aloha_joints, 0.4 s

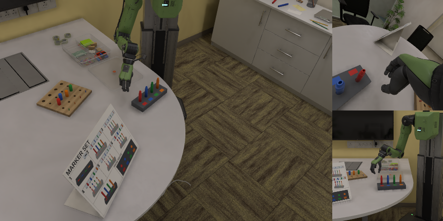R joints -4 17 120 -83 30, 444 -264 129, 0 0 -100, 92 -39 0, 29, tips 15 24 125, 24 69 125, 7 69 125, -10 40 66. Torso joints 764. Base. Camera 1752 -349 1247, -69 17 -70, 16 98 8
[-0.076, 0.305, 2.101, -1.441, 0.521, 0.31, 0.015, 0.024, 0.125, 0.024, 0.069, 0.125, 0.007, 0.069, 0.125, -0.010, 0.040, 0.066, 0.764, 0.000, 0.000, 0.000]

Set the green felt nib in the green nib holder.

[-0.075, 0.307, 2.102, -1.443, 0.522, 0.49, 0.015, 0.003, 0.126, 0.020, 0.093, 0.127, 0.005, 0.049, 0.103, -0.010, 0.040, 0.066, 0.764, 0.000, 0.000, 0.000]
